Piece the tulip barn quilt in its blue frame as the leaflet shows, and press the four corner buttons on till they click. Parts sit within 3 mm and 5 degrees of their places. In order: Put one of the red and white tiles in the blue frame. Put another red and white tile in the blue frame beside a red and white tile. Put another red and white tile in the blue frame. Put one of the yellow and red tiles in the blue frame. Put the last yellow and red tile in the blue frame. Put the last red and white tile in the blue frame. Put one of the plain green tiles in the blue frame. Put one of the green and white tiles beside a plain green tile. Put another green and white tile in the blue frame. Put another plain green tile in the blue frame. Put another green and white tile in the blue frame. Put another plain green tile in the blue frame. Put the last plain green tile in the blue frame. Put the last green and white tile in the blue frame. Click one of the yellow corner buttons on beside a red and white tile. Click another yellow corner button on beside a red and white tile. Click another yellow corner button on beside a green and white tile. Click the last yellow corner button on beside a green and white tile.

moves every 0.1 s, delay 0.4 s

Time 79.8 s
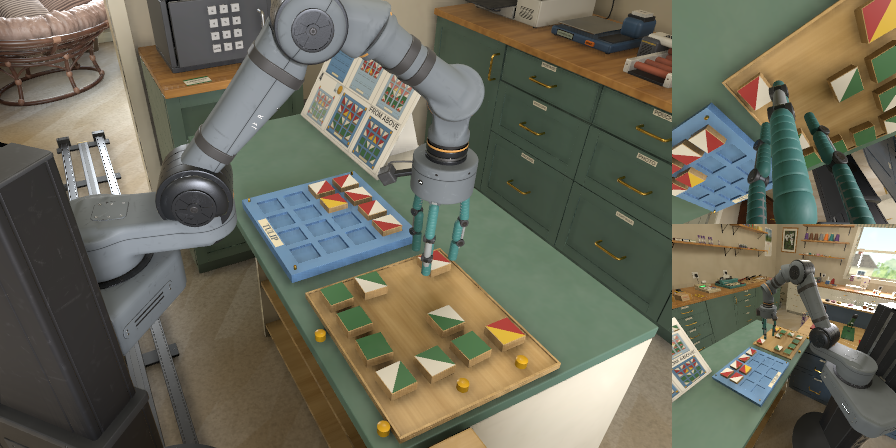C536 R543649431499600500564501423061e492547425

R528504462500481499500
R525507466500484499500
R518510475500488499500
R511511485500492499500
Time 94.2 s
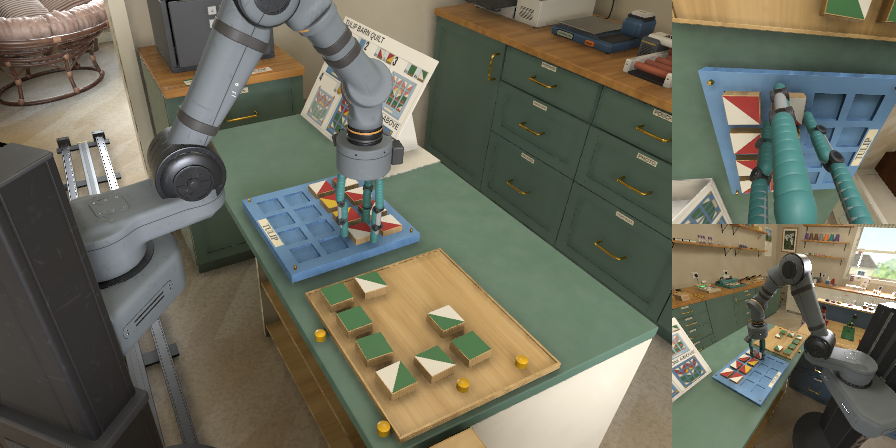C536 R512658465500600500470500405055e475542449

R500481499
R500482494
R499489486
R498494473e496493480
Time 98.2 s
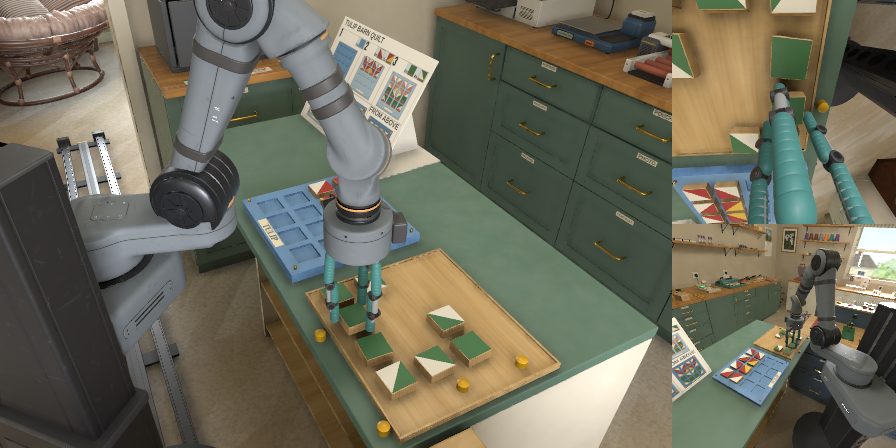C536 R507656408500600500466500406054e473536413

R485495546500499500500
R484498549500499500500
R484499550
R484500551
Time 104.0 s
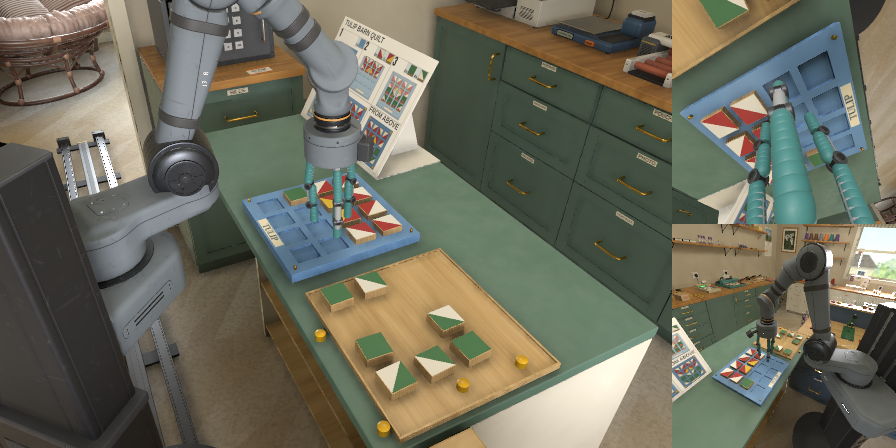C536 R499649458500600501424500436061e459535443

R524500453499517499500
R524500453500517499500
R524500454500517499500
R524500454499517500500
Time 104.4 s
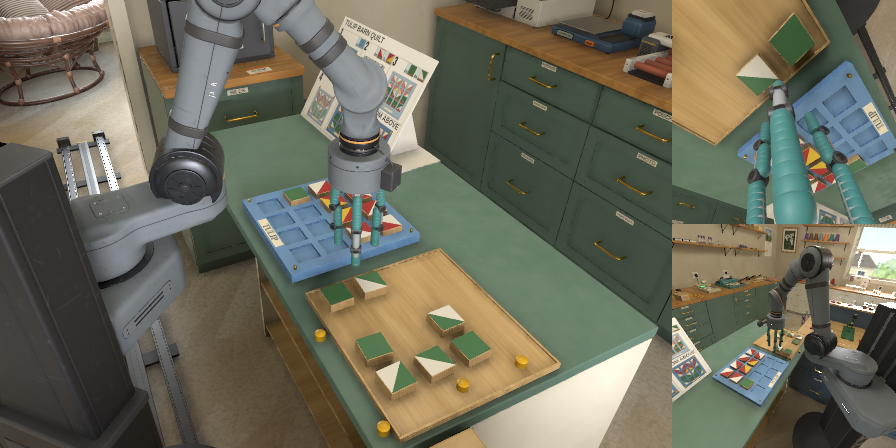C536 R510649438499600500409500458061e467536434

R524500454499517500500
R524501453499517499500
R523502454500517499500
R522504457500516499500
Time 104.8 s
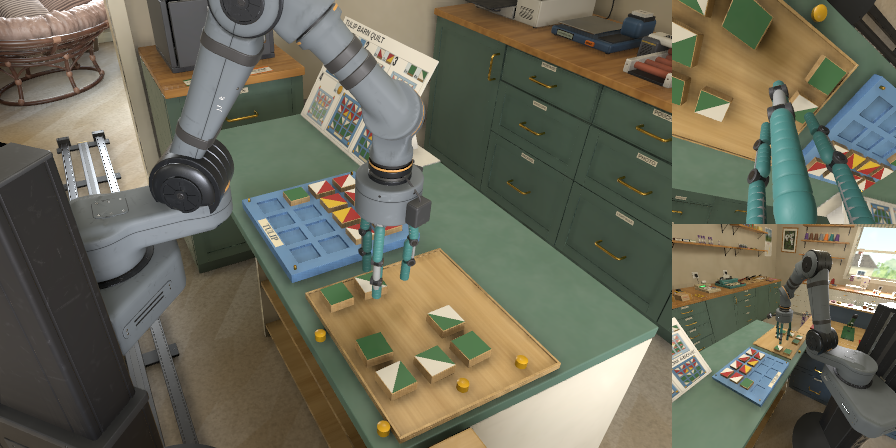C536 R521649417500600501401500484061e475539423

R520507462499515499500
R514510472499511500500
R509510483499506499500
R504508493
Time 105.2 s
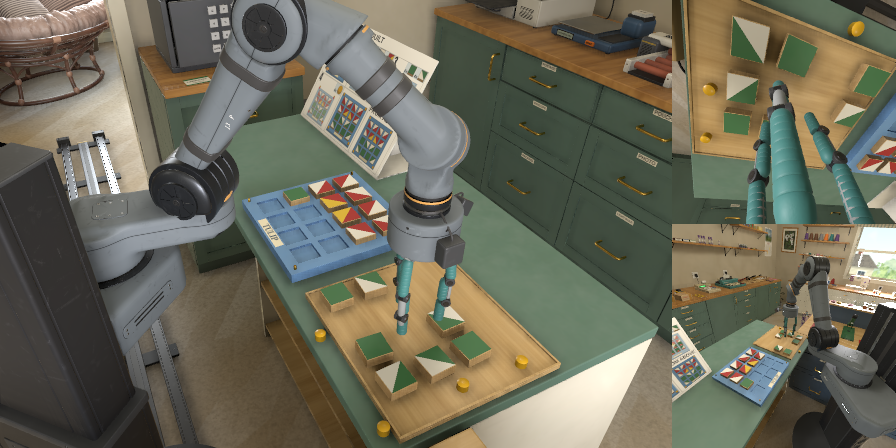C536 R531649397500600501401499510061e485543410

R501504498500501499500
R500502501500500500500
hold
hold
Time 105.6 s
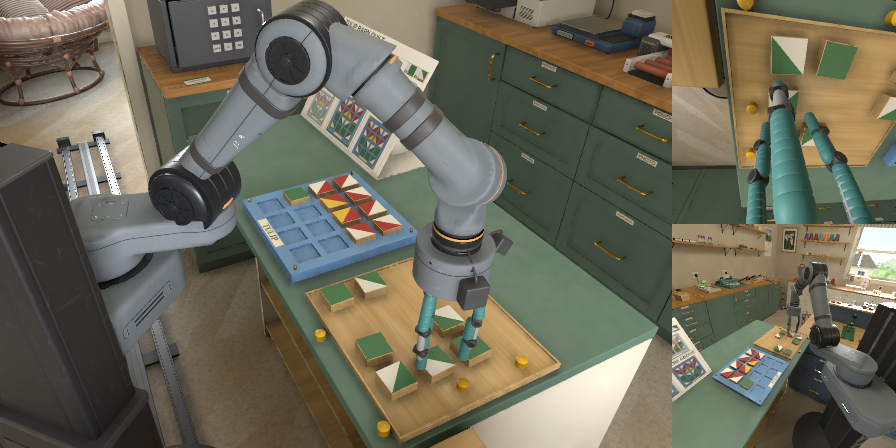C536 R537653384499600500404499527061e491549402

hold
hold
hold
R500503500
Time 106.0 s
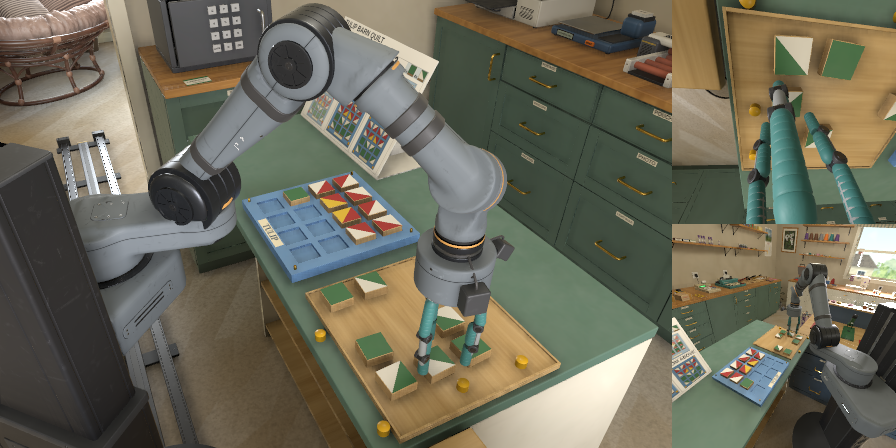C536 R538655384500600500404500528061e492549402

R500507500
R500510500
R500511500
R500508500
R501504500500500500483
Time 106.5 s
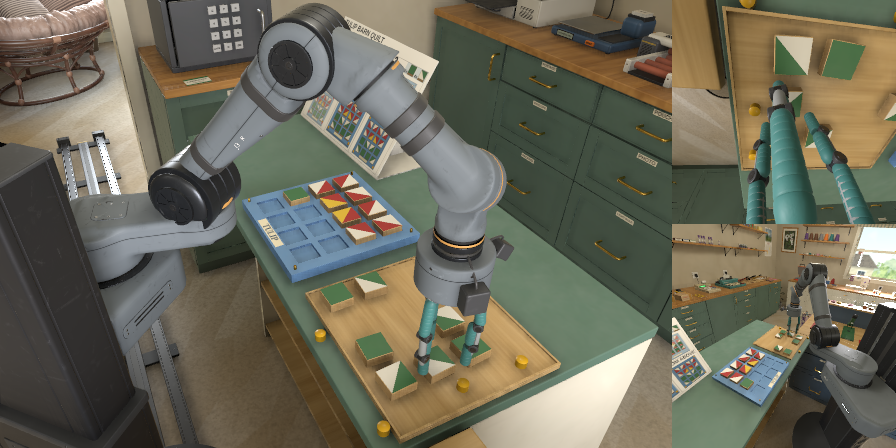C536 R538655384500600500404500527061e492549402

hold
hold
hold
hold
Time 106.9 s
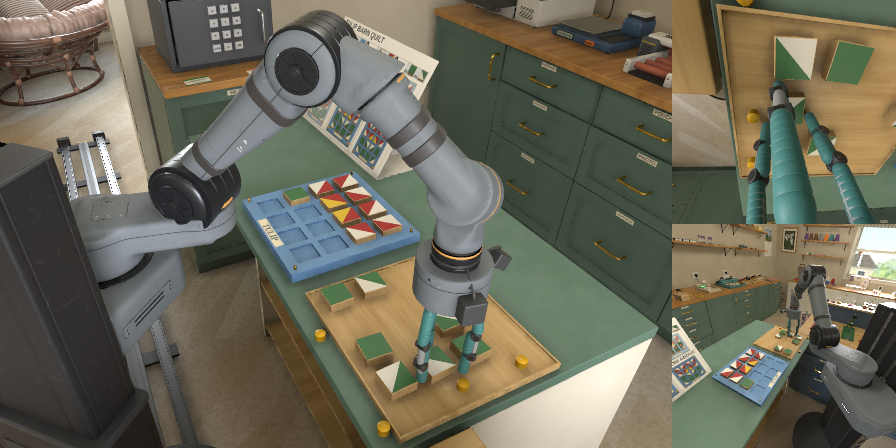C536 R538659384500600500404500527061e494551401

hold
R500498500
R500489500
R499480501500499500500
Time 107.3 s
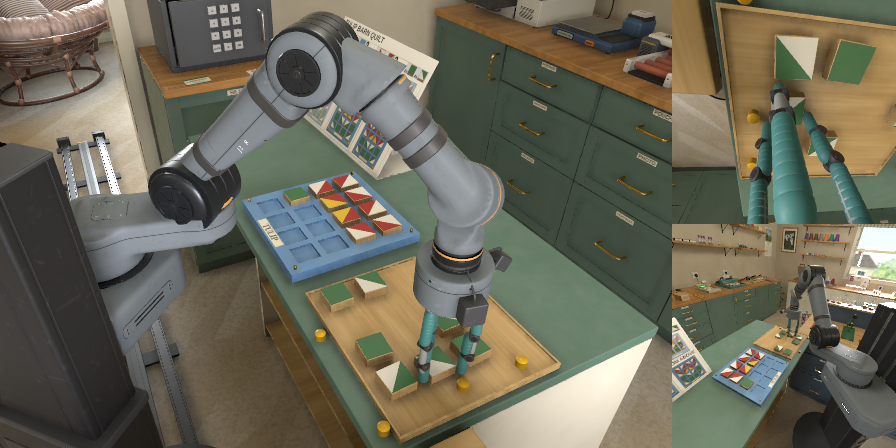C536 R538659384500600500404500528054e494551401

R496479506500497500500
R493484513500494500500
R487489526500489500500
R481493538500484501500
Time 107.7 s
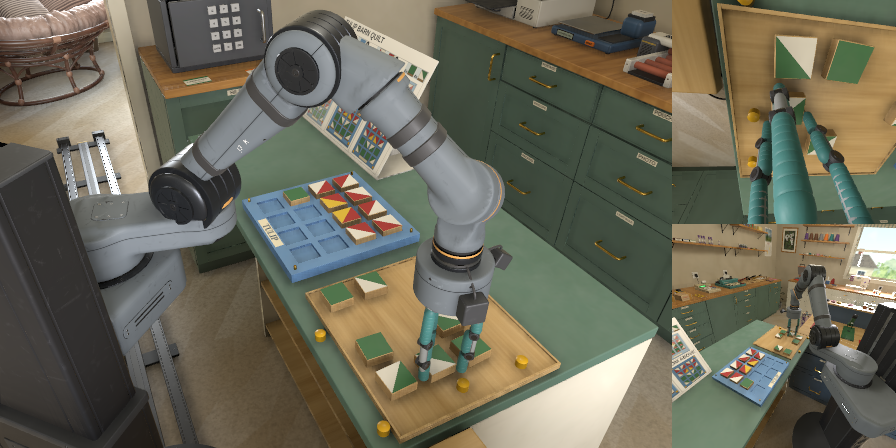C536 R538657384500600500404500527054e493550401

R476495545500481501500
R475497549500480501500
R475499550500479501500
R474500550500479501500
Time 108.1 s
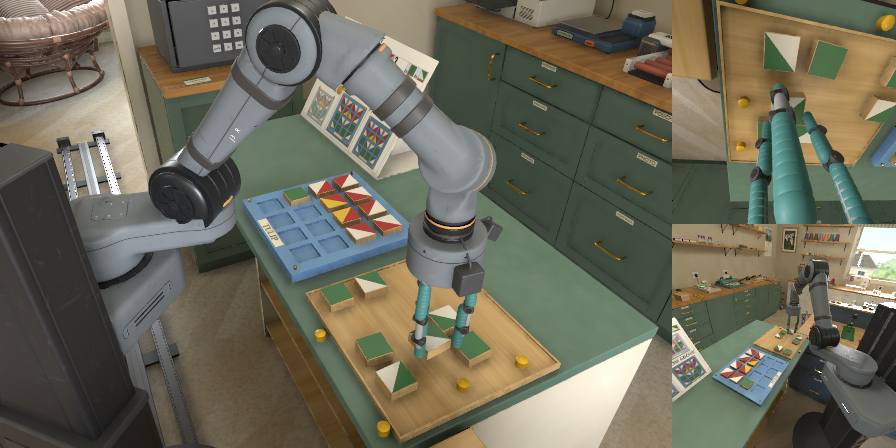C536 R535650390501600500402501518054e487545406

R474500549501479501500e479491523
R474500550501478501500e480492522
R474500549501479501500
R474500550501479500500
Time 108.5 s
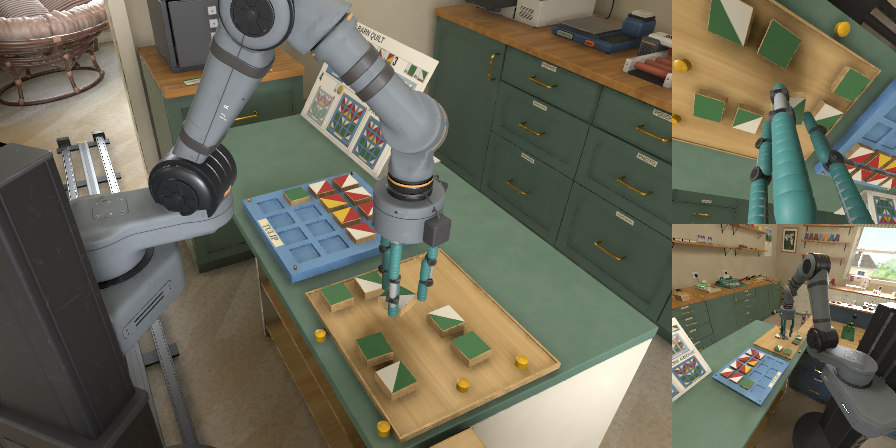C536 R524649411500600499401500487054e478540420

R474500551500479500500
R474500550500479501500
R475500549501479501500
R475500549501479501500
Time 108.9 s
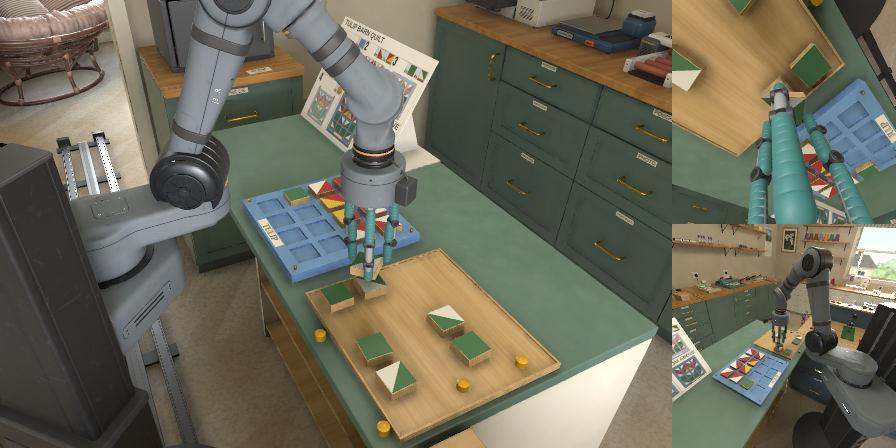C536 R513649433500600500410500455054e468536431

R474500550501479500500
R474501550501479500500
R476502547500480500500
R479503541500482501500
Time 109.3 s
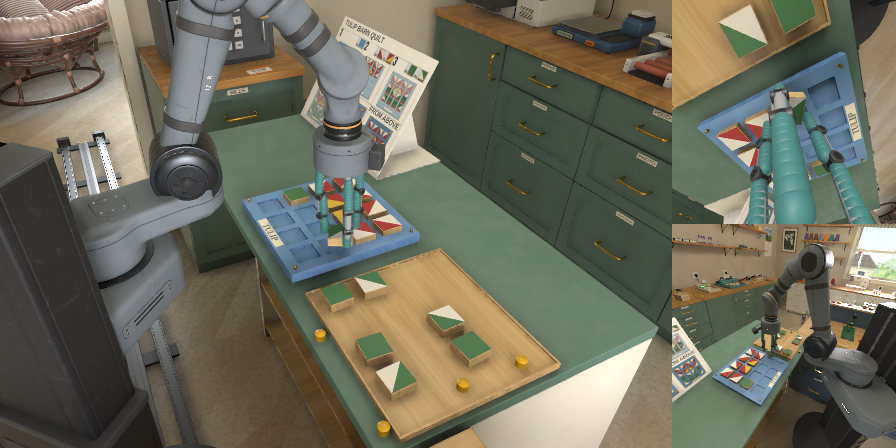C536 R503649452500600499427500432054e460535442

R485505529501487501500
R491506518502492500500
R496505508
R499503502
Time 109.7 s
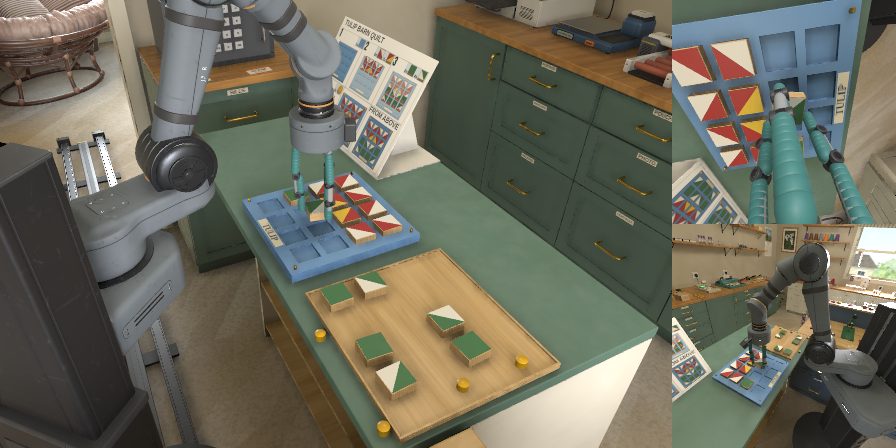C536 R490649476501600499456499410054e454536453

hold
hold
hold
R499506499500499500500
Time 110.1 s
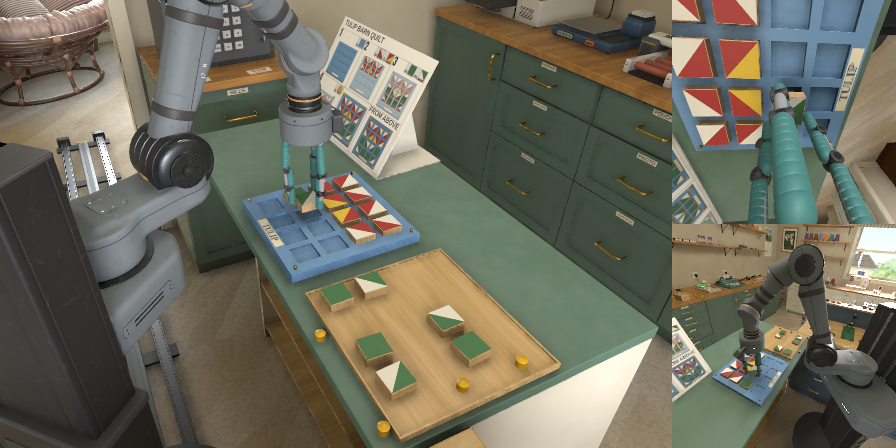C536 R486652486500600500469500405054e454537458

R499512499500497500500
R500511500
R500506500
R499503500
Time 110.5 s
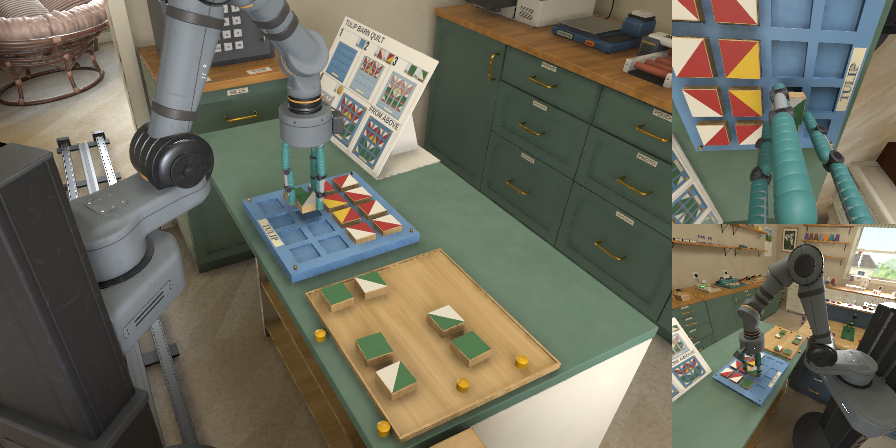C536 R486652486500600500468500405054e454537458

R499503500
R500502500
hold
hold
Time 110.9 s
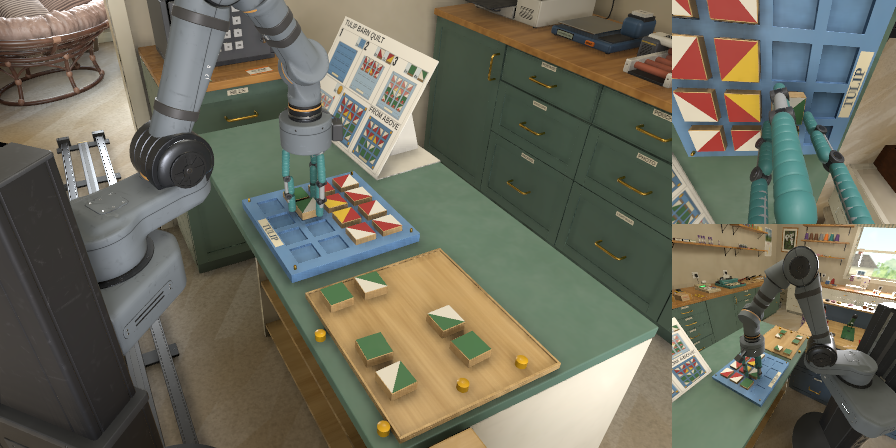C536 R485656485500600500471500404054e456538460

R500501500
R500503500
hold
R500501500500500500510
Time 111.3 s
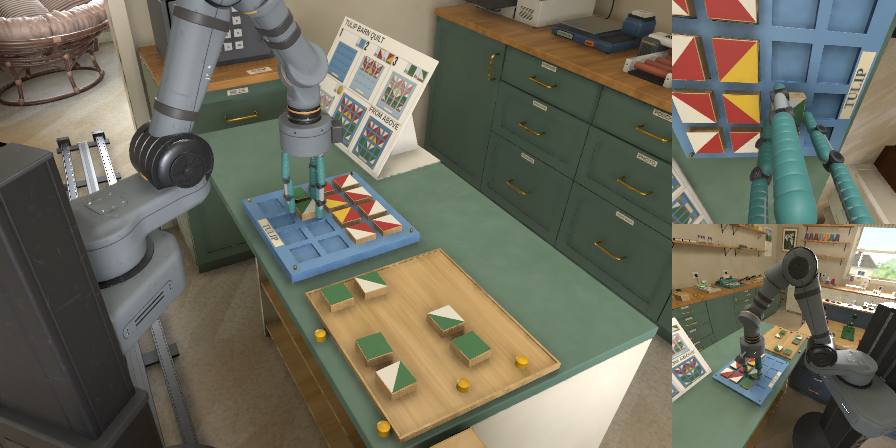C536 R485657485500600500471500404054e456538461

R500500500500500500506
hold
hold
R500498500
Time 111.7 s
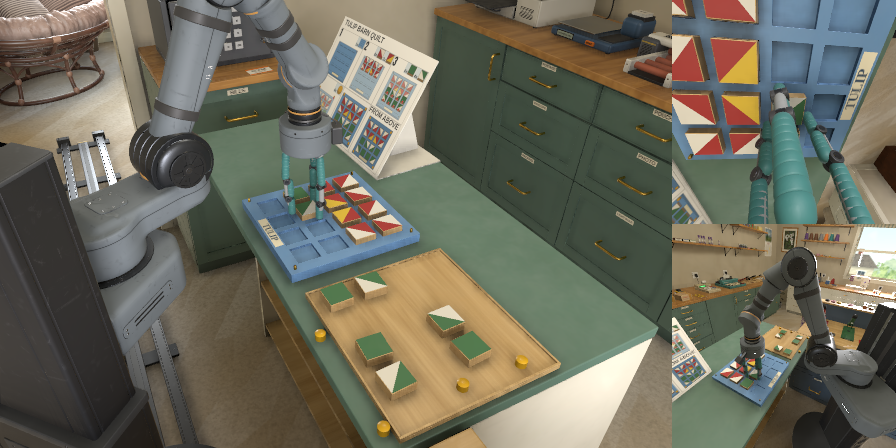C536 R485658485500600500471500404054e457539461

R500489500
R501481499
R504483495
R509490488
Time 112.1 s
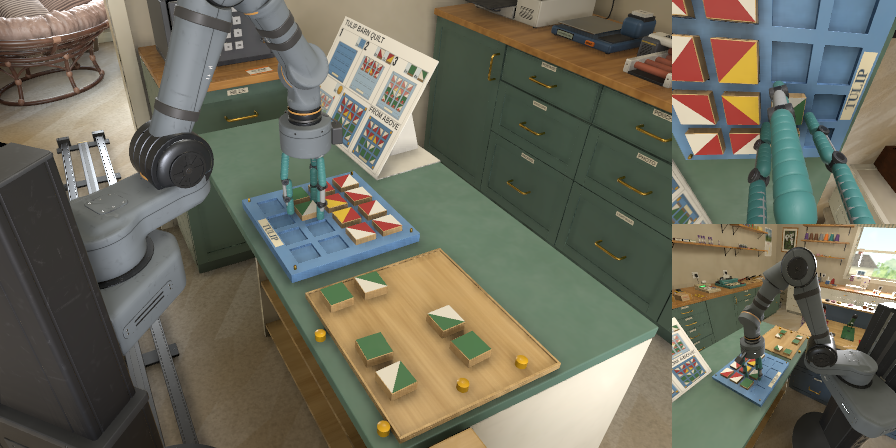C536 R485658485500600500471500404060e457539461

R518494478
R526495468
R530497461
R532499458
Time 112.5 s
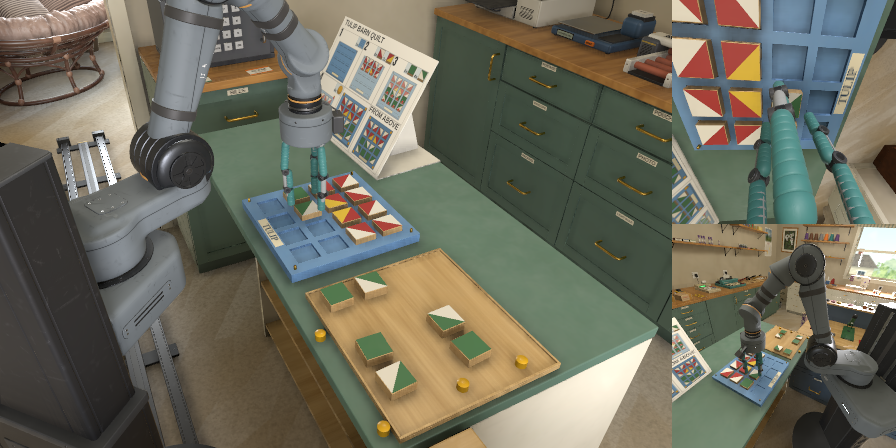C536 R486651484500600500471500404060e454537457

R533500457499501500500
R533500457
R533500458
R533500457
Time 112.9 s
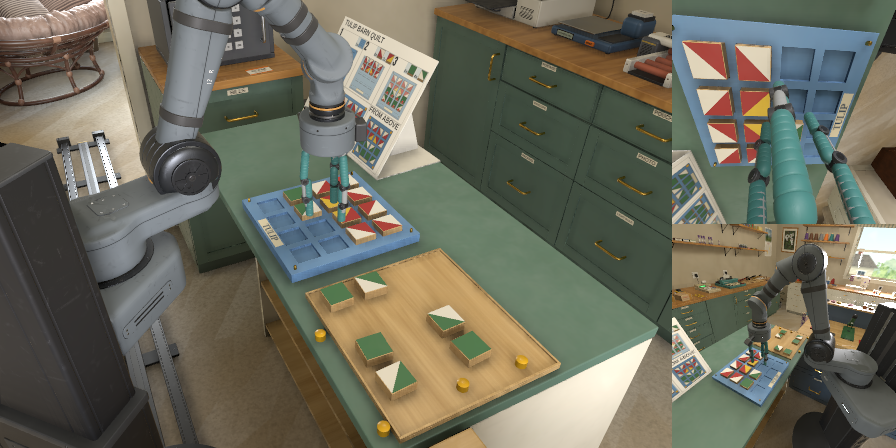C536 R498649469500600501471500404060e459536449

R533500457
R533500457500501499500
R533500457
R533500458
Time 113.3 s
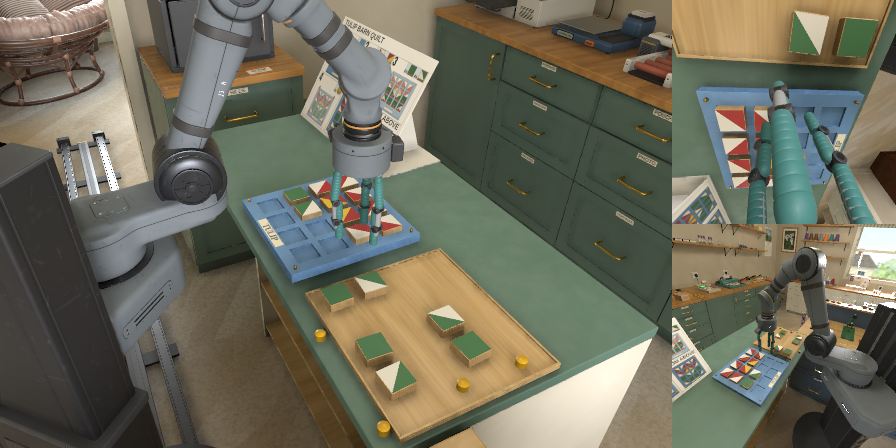C536 R512649451500600500470500405060e468537440

R532501458
R532502458
R531504460
R528506464
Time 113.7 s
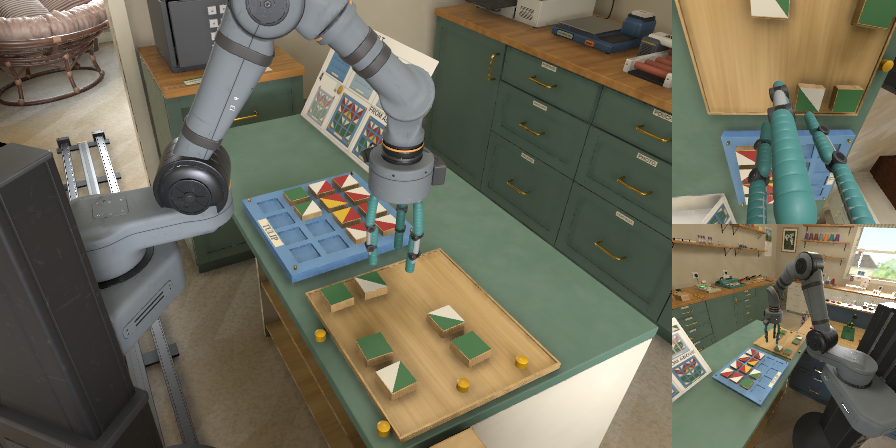C536 R527649431500600500469500405060e479540429

R520509475
R512510485
R505508494
hold
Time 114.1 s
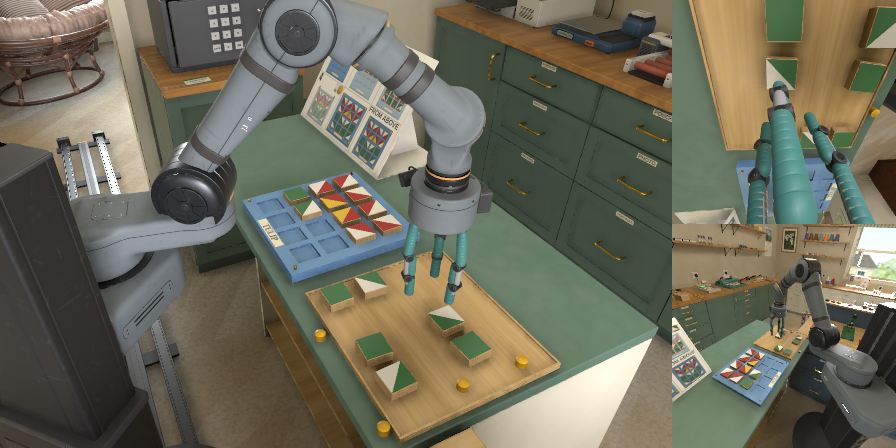C536 R540650413499600500469500405060e490545418

R500501500
R500501500
R500501500500501500500
hold
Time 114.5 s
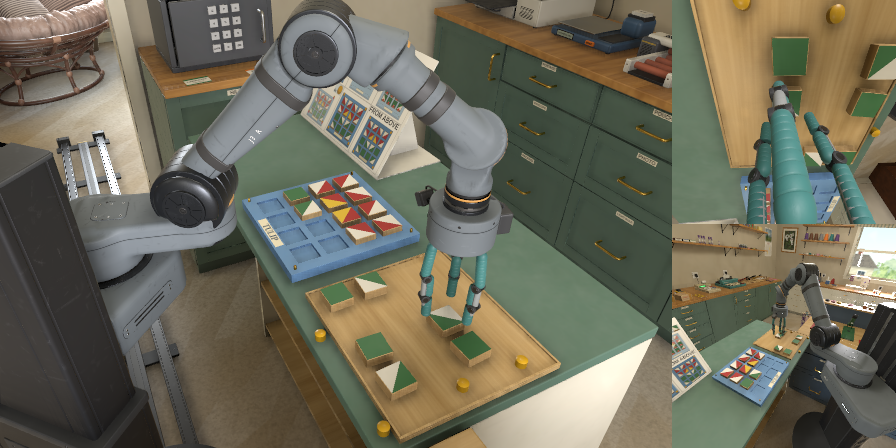C536 R545654408500600500470500405060e496550413

hold
R500503500
R500507500
R500511500
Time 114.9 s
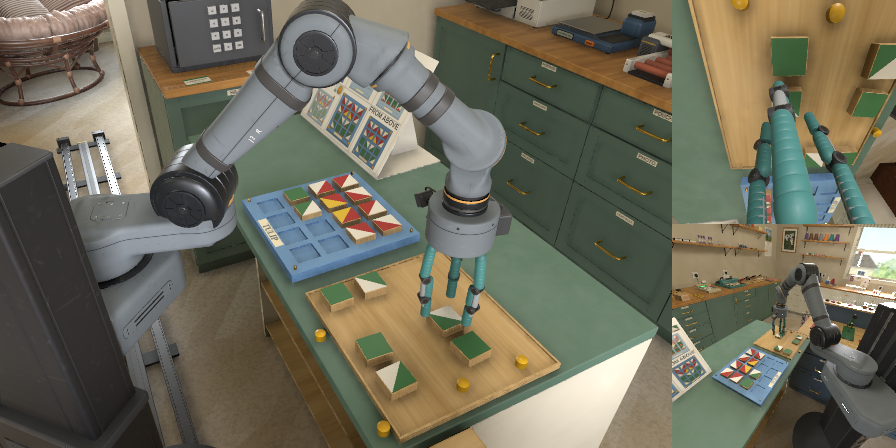C536 R545654408500600500469500405060e496550413

R500512500
R500508500
R500503500
R500501500
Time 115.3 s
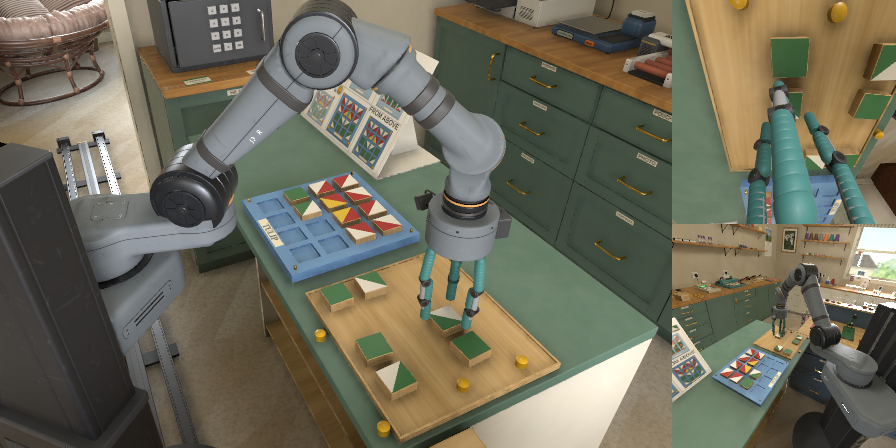C536 R545656407500600500469500405060e496550413

hold
hold
R500500500500500500485
hold
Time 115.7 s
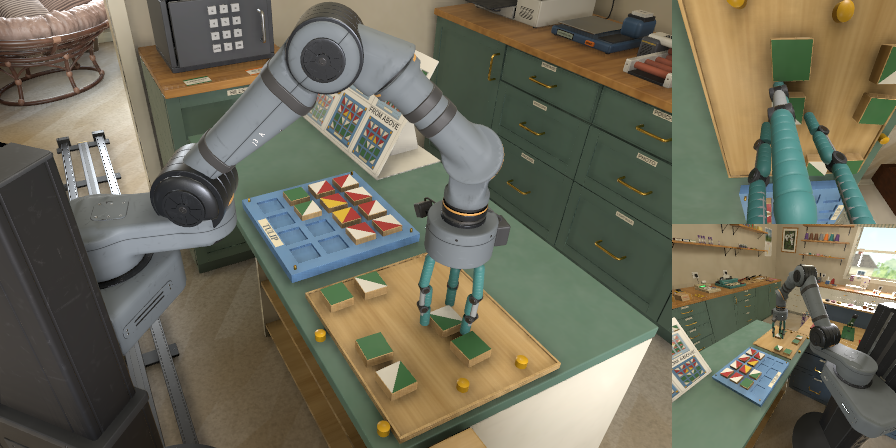C536 R545659407500600500469500405060e498552413

hold
hold
hold
hold
R500494500
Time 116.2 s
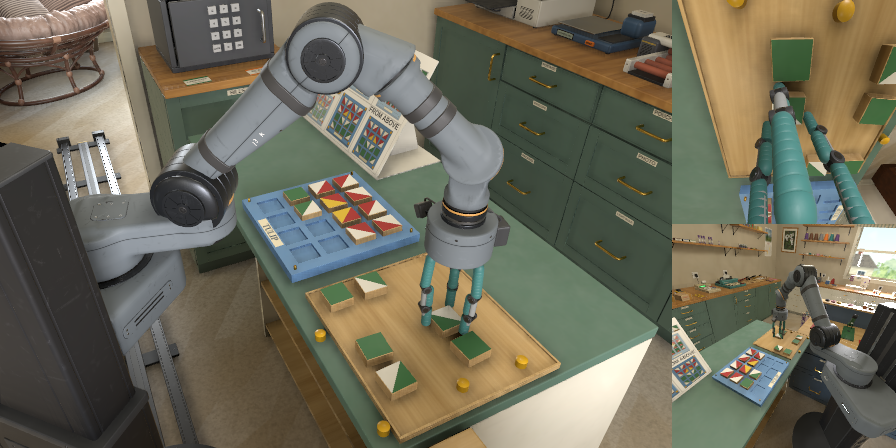C536 R545659407500600500469500405055e498552413

R500483500
R498479503
R493482508
R487487516
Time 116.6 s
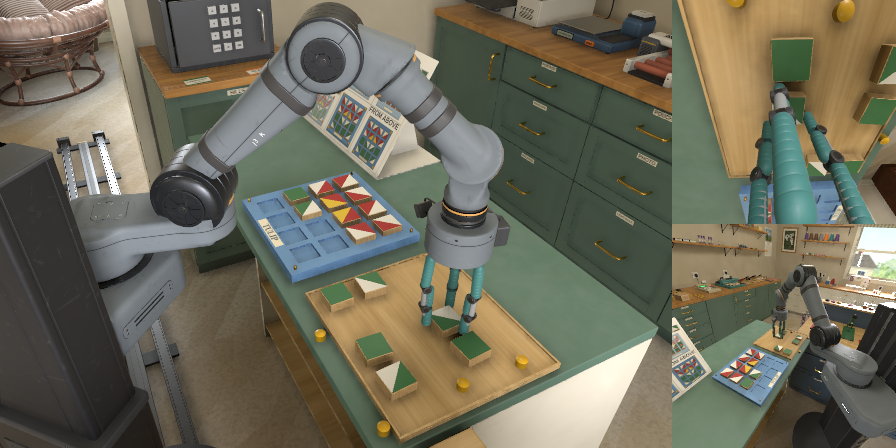C536 R545659407500600500469500405054e498552413

R479491526
R472494533
R468496538e477486520
R467498540
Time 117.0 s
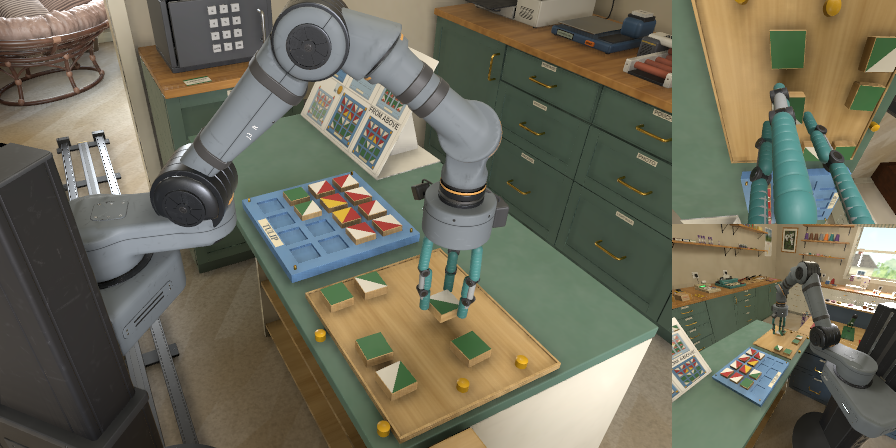C536 R543651410501600500469500405054e494548414

R468500540
R467500541
R467500541
R467500540
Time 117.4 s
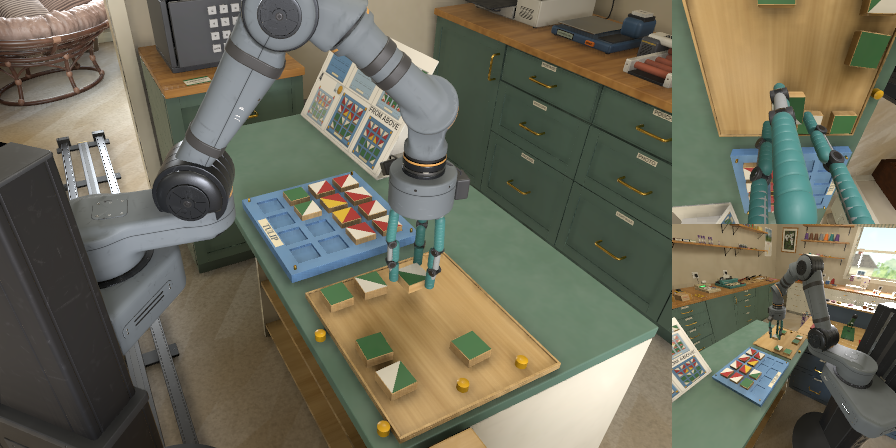C536 R531649425501600500469500405054e484542422

R467500540
R467500540
R466500540
R468501539
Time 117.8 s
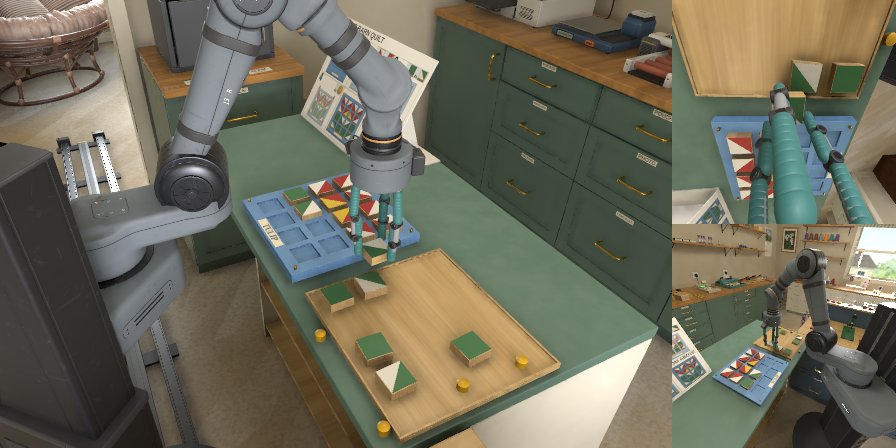C536 R516649443501600500469500405054e473538432

R471502536
R476504529
R484506519
R492506510
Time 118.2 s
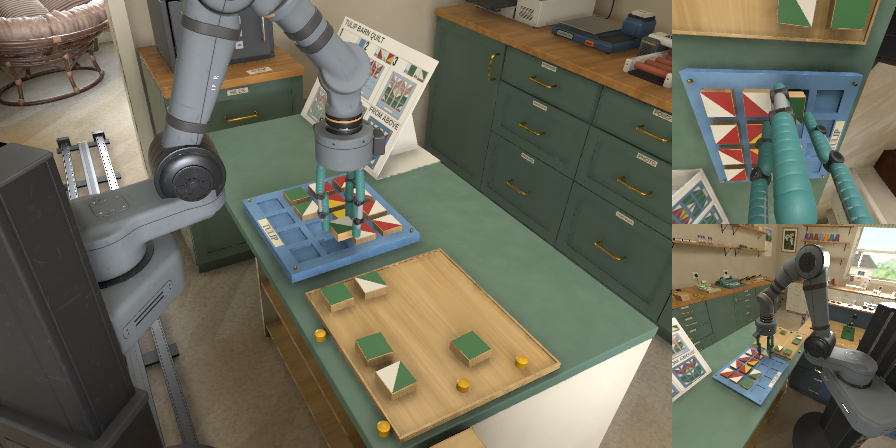C536 R502649460501600500468500405054e463536442

R497504503
R499502501
R500501500
hold
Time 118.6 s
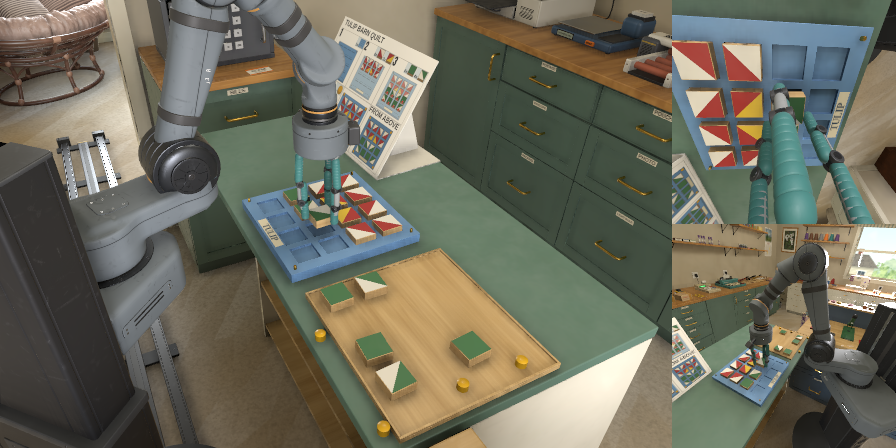C536 R493651471500600500469500405054e457536450

hold
R500506500500501500500
R499511500
R500510500500501500500
R500506500
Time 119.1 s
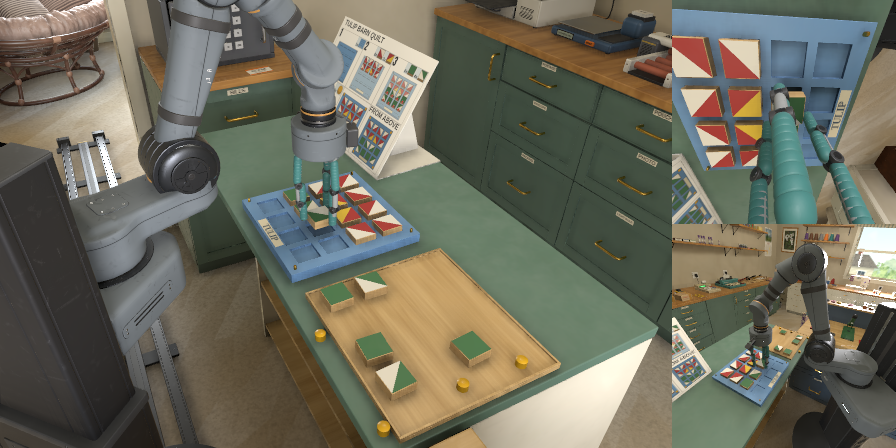C536 R492652472500600500469500405054e458536451

R500503500
R500503500
hold
R500501500
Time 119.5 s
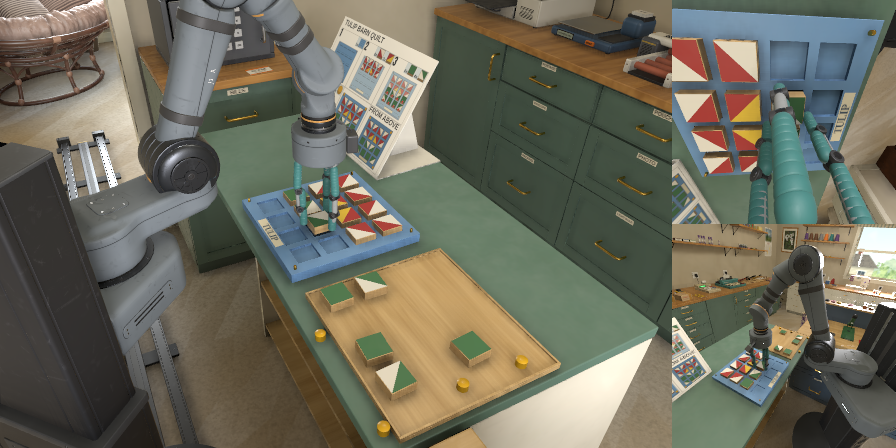C536 R492656472500600500467500405054e460537452

hold
hold
R500501500
R500502500
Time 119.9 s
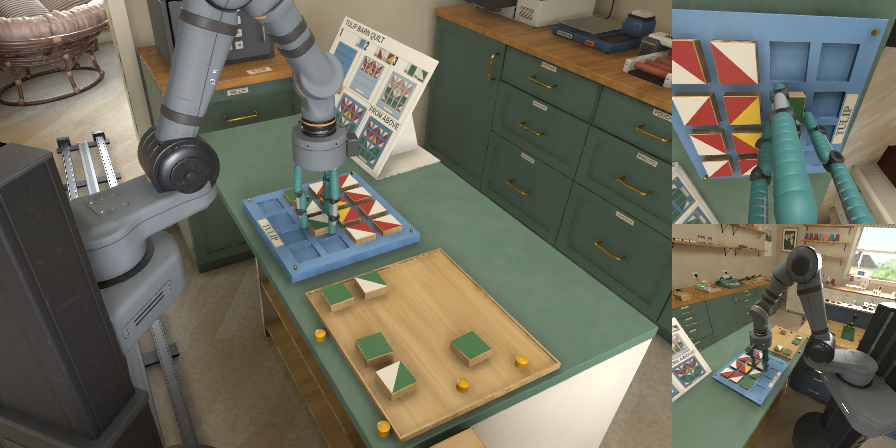C536 R492657472500600500467500406054e461537453

R500502500
R500501500500500500510
R500500500500500500507
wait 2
R500499500
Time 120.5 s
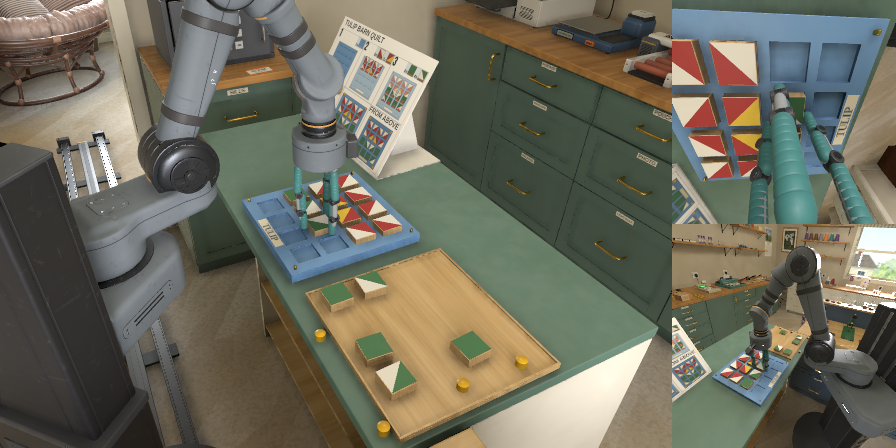C536 R492657472500600500467500406054e461538453

R500490500
R501481499
R504482494
R509489488
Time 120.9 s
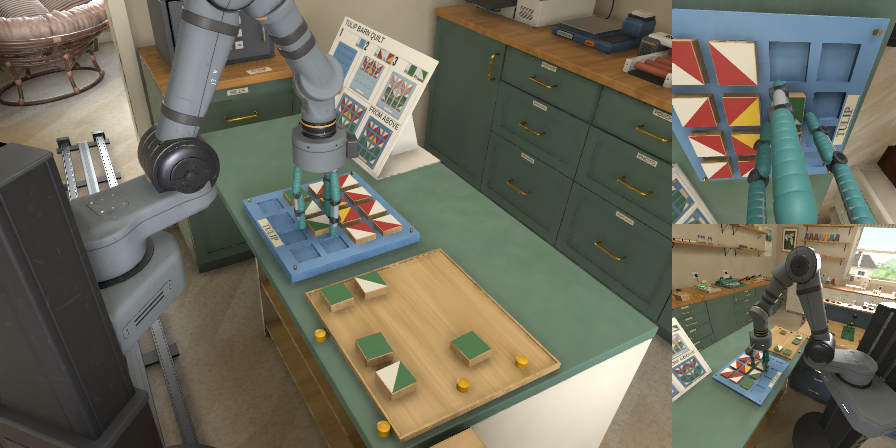C536 R492658472500600500467500406061e461538453

R518494478500499500500
R525496467
R530497460500499500500
R533498457
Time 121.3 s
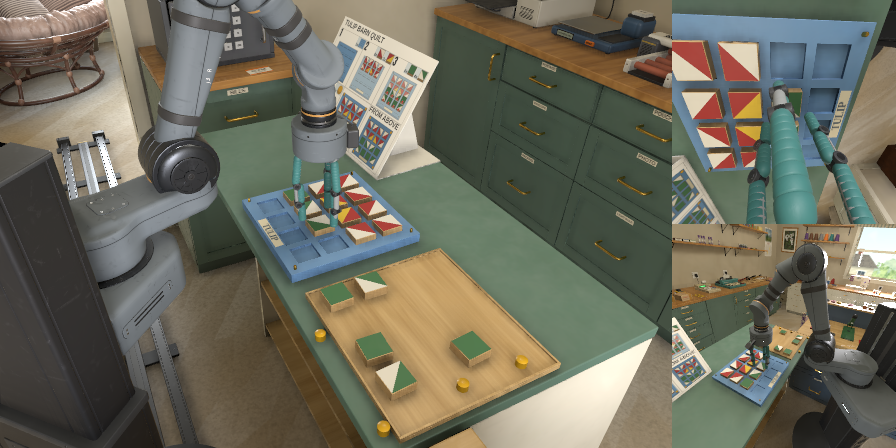C536 R493651471500600500467500406061e458536450

R533500456
R533501456499499500500
R533500456
R533500457500499499500
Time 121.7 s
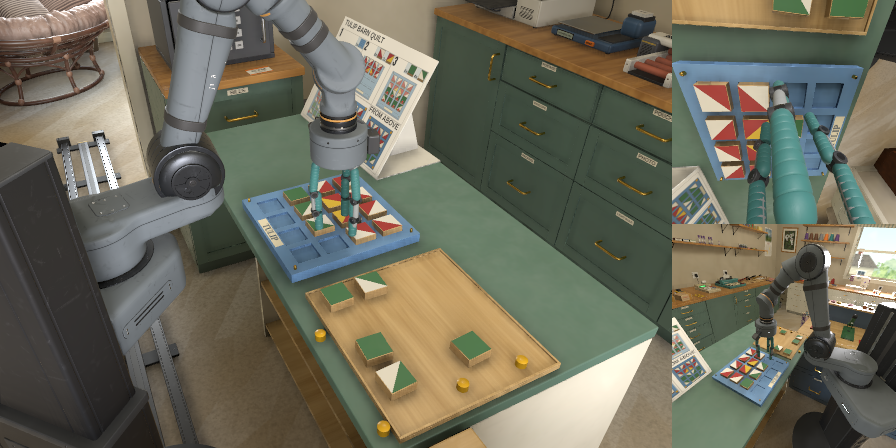C536 R503649458500600500469501405061e463536442

R533500457500499499500
R533500457
R534500457500499500500
R533501457
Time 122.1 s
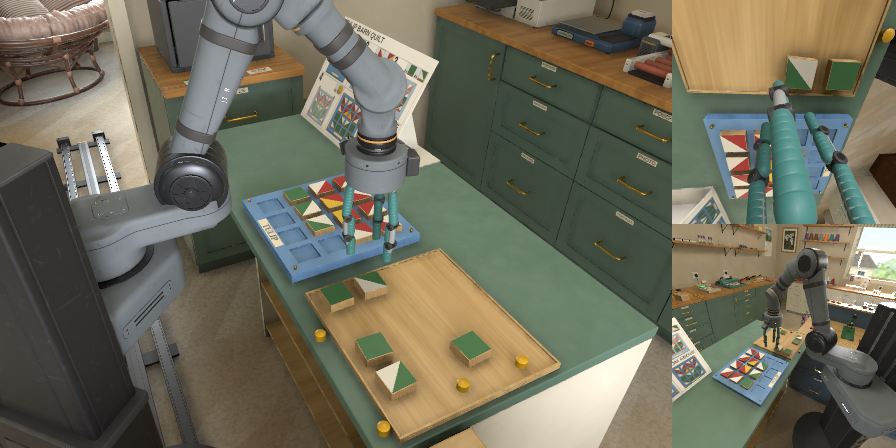C536 R517649439500600500470500405061e473538432

R533501456499499499500
R533502457
R531504460500499499500
R527506464
